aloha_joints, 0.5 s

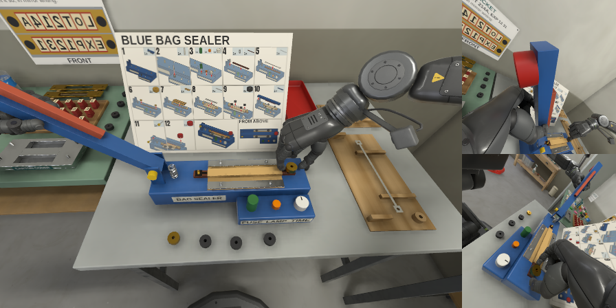R joints 140 53 -132 113 -40 49 122, 420 -166 89, 0 -1 -100, -2 100 -1, 17, tips 15 24 124, 15 70 126, 6 44 74, -10 40 66, -22 39 60. L joints 99 97 -85 117 163 -36 11, 432 269 243, -3 -99 -17, -100 3 0, 16, tips 15 -25 124, 15 -66 126, 6 -45 62, -10 -43 55, -22 -41 51. Torso joints 171. Base. Head -4 40. Camera 166 -6 446, 64 -5 -77, -7 -100 1
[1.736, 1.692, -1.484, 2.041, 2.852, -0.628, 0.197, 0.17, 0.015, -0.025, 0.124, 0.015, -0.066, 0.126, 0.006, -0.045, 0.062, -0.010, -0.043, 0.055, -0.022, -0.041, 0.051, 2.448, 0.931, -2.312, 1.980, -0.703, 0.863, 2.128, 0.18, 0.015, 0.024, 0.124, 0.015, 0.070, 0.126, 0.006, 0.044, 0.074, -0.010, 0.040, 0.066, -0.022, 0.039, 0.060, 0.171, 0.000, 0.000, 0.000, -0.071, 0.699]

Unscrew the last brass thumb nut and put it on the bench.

[1.735, 1.690, -1.483, 2.040, 2.850, -0.629, 0.201, 0.01, 0.017, -0.040, 0.121, 0.017, -0.051, 0.122, 0.006, -0.045, 0.062, -0.010, -0.043, 0.055, -0.021, -0.041, 0.051, 2.581, 0.951, -2.447, 2.097, -0.832, 0.664, 2.471, 0.19, 0.015, 0.024, 0.124, 0.015, 0.070, 0.126, 0.006, 0.044, 0.074, -0.010, 0.040, 0.066, -0.021, 0.039, 0.060, 0.171, 0.000, 0.000, 0.000, -0.070, 0.699]
